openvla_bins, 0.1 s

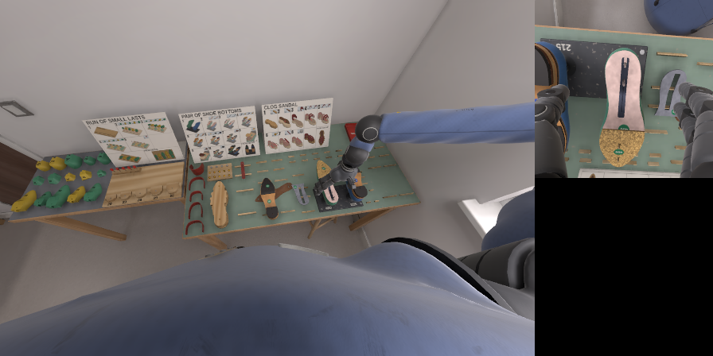R 324 45 869, 1 51 86, -99 14 -7, 146, tips 0 -86 179, 15 83 180, -15 83 180. Base. Camera 943, 0 -49 -87

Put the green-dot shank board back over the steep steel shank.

128 128 128 128 128 128 255 128 128 128 128 128 128 128 128 128 128 128 128
